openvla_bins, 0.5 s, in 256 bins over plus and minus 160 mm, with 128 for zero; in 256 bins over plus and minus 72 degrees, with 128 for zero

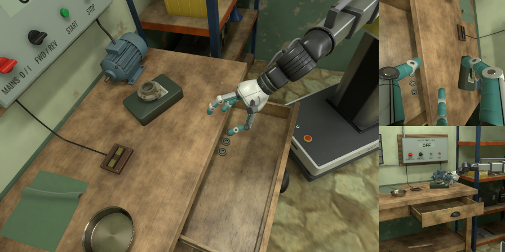R 103 -29 735, -66 52 55, -50 -84 20, 89, tips 0 -53 147, 45 26 147, -45 26 147. Camera 882, -15 -57 -81

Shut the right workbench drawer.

218 147 104 129 134 130 160 128 128 128 128 128 128 128 128 128
